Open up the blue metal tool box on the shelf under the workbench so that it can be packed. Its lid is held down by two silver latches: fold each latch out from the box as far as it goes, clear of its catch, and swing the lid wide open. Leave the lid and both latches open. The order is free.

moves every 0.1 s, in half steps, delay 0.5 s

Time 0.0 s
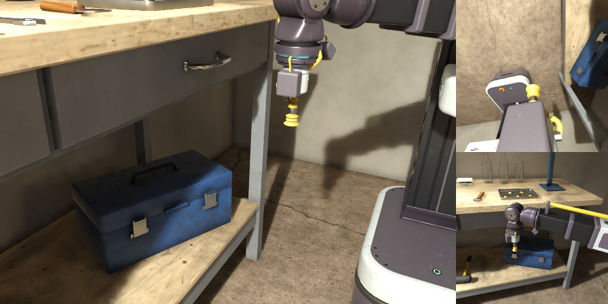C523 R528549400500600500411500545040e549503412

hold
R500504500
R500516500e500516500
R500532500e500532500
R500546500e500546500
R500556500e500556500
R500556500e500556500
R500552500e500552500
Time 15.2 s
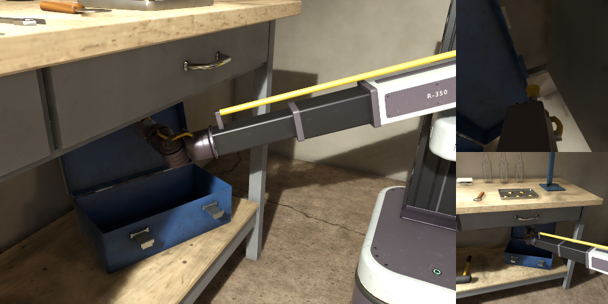C523 R441583512440477576514403482040e494588476

R605490502
R618488503
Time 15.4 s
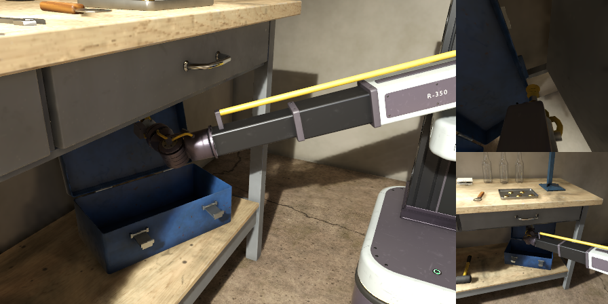C523 R441583512440477576514403482040e494588476

R619490502
R619490502
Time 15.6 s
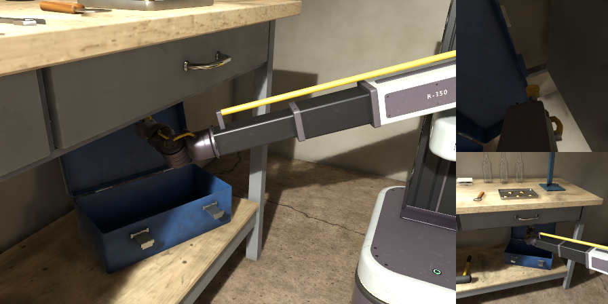C523 R443583512440477576514403482040e495588476

R616490502
R618490503
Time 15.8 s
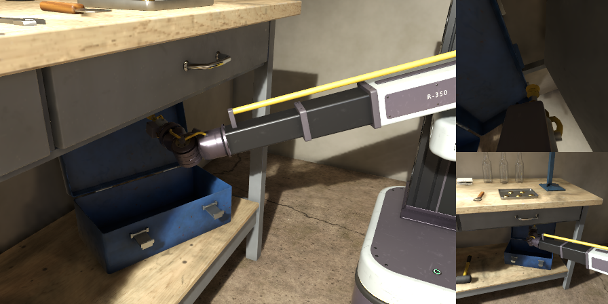C523 R452583512440477576514403482040e502587476

R615490503
R593492503
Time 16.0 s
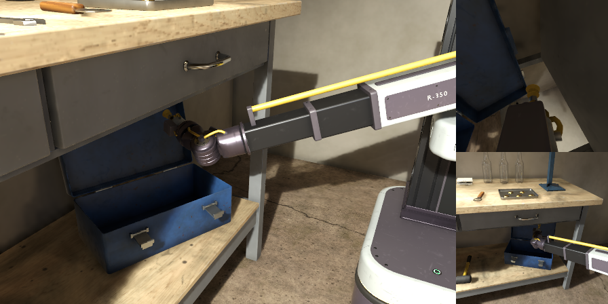C523 R463581513439477576514403482040e514586476

R565494501
R533498500
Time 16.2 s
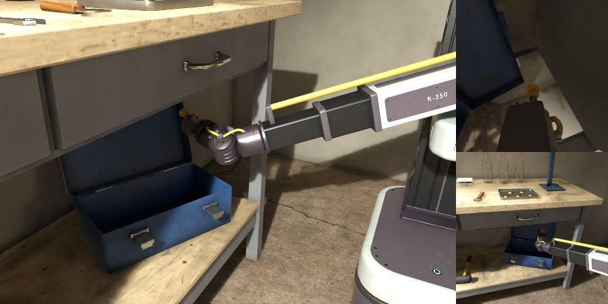C523 R475581513439477576514403482040e525584477

hold
R500500500
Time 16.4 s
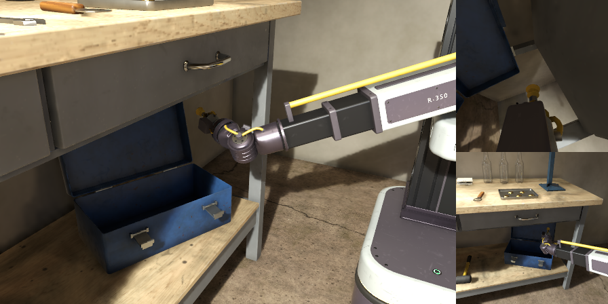C523 R486580513439477576514403482040e536583477

hold
hold
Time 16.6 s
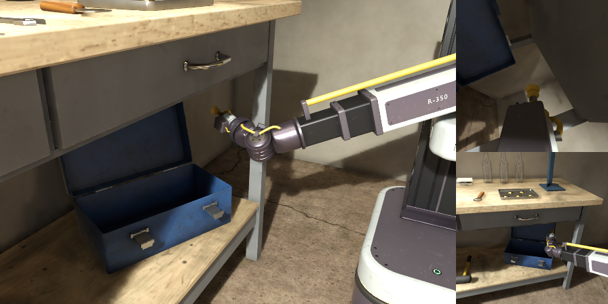C523 R495579513439477576514403482040e547582477

hold
hold
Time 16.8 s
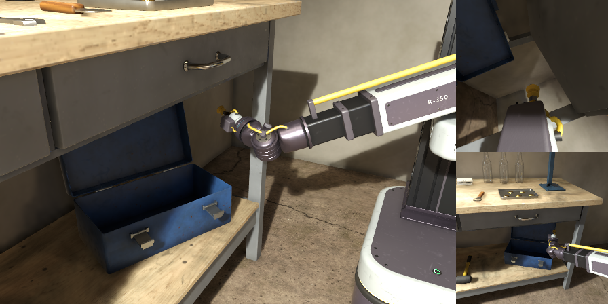C523 R498579513440477576514403482040e551581477

hold
hold
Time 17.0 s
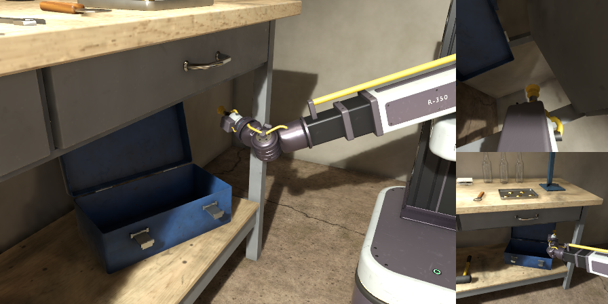C523 R498579513440477576514403482040e551581477

hold
hold
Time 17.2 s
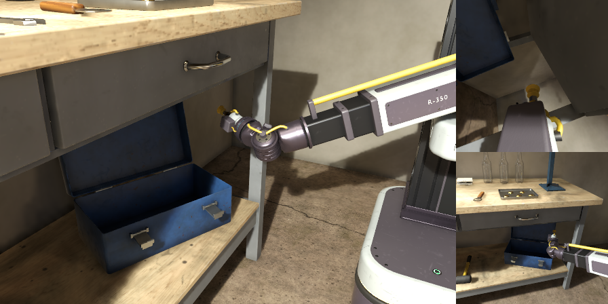C523 R498579513440477576514403482040e551581477

hold
hold
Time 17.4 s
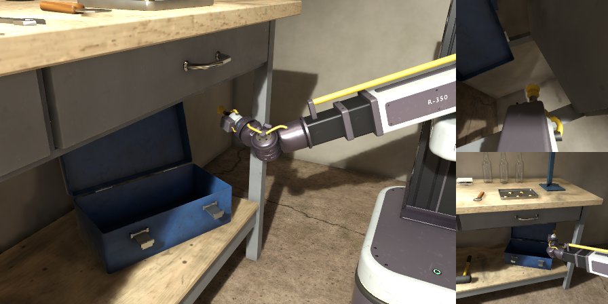C523 R498579513440477576514403482040e551581477

hold
hold
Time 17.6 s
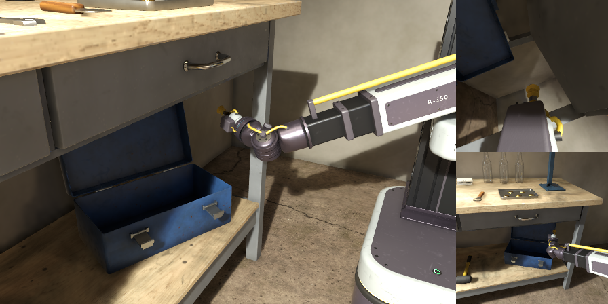C523 R498579513440477576514403482040e551581477

done
